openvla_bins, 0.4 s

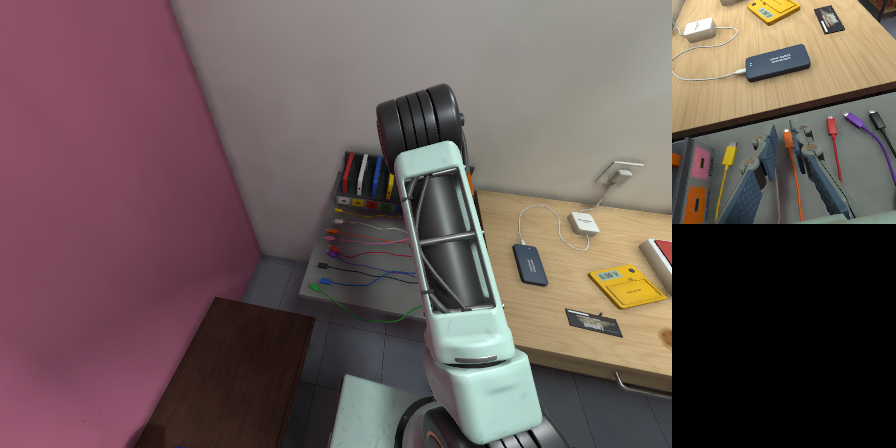R 392 50 793, 71 56 42, -19 73 -66, 19. Base. Camera 696, 0 -65 -76

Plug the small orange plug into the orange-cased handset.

128 133 133 134 128 134 36 128 128 128
